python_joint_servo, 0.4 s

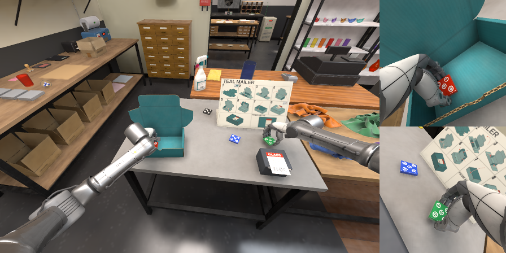R joints 49 62 -66 79 77 -31 4, 735 -426 35, 2 1 -100, 92 40 3, 51, tips 13 14 134, 25 80 136, 7 81 136, -11 81 131. L joints 26 32 -35 99 14 -73 48, 678 239 19, 2 0 -100, -100 -6 -2, 54, tips 12 -10 134, 25 -80 136, 6 -80 136, -11 -80 131. Torso joints 809. Base. Head 3 42. Camera 140 2 663, 73 4 -68, 5 -100 0
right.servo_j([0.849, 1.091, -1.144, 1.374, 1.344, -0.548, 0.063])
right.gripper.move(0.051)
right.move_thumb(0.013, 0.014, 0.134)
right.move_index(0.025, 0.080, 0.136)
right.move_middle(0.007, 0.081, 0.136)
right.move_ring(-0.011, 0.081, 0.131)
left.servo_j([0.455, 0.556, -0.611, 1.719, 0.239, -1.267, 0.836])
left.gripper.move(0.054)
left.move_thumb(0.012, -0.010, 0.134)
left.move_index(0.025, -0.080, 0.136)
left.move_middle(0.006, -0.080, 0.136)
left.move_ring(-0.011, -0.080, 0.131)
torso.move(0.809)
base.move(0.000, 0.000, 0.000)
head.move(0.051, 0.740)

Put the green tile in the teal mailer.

right.servo_j([0.849, 1.070, -1.113, 1.614, 0.964, -0.696, 0.533])
right.gripper.move(0.036)
right.move_thumb(0.015, 0.042, 0.129)
right.move_index(0.024, 0.066, 0.133)
right.move_middle(0.006, 0.073, 0.134)
right.move_ring(-0.011, 0.078, 0.131)
left.servo_j([0.482, 0.579, -0.582, 1.797, 0.276, -1.356, 0.831])
left.gripper.move(0.064)
left.move_thumb(0.011, -0.004, 0.134)
left.move_index(0.025, -0.088, 0.136)
left.move_middle(0.006, -0.089, 0.136)
left.move_ring(-0.011, -0.089, 0.131)
